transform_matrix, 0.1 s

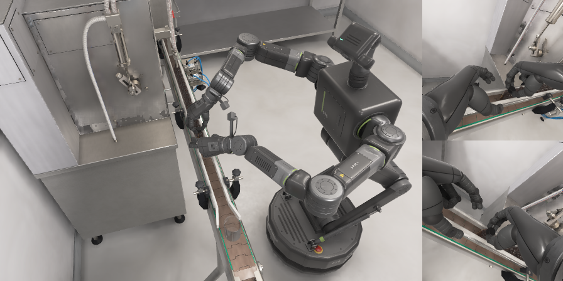R 598 -144 983, 0 0 -100, 100 0 0, 14, tips 15 33 124, 24 62 125, 5 63 125, -10 41 58, -21 39 53. L 595 -72 993, 0 -81 -59, -100 0 0, 63, tips 15 -8 124, 24 -86 125, 7 -86 125, -9 -40 66, -22 -39 59. Camera 757 784 1884, -15 -68 -72, -97 26 -4
right matrix: 0.000 1.000 0.003 0.598 1.000 0.000 0.002 -0.144 0.002 0.003 -1.000 0.983; gripper: 0.014; thumb: 0.015 0.033 0.124; index: 0.024 0.062 0.125; middle: 0.005 0.063 0.125; ring: -0.010 0.041 0.058; little: -0.021 0.039 0.053
left matrix: 0.001 -1.000 0.000 0.595 -0.588 -0.001 -0.809 -0.072 0.809 0.000 -0.588 0.993; gripper: 0.063; thumb: 0.015 -0.008 0.124; index: 0.024 -0.086 0.125; middle: 0.007 -0.086 0.125; ring: -0.009 -0.040 0.066; little: -0.022 -0.039 0.059

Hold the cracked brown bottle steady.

right matrix: 0.001 1.000 0.003 0.598 1.000 -0.001 0.001 -0.145 0.001 0.003 -1.000 0.989; gripper: 0.000; thumb: 0.017 0.050 0.118; index: 0.022 0.052 0.122; middle: 0.006 0.054 0.121; ring: -0.010 0.042 0.056; little: -0.021 0.040 0.052
left matrix: 0.001 -1.000 0.000 0.595 -0.588 0.000 -0.809 -0.082 0.809 0.001 -0.588 0.988; gripper: 0.057; thumb: 0.015 -0.015 0.124; index: 0.024 -0.083 0.125; middle: 0.007 -0.082 0.125; little: -0.021 -0.039 0.059
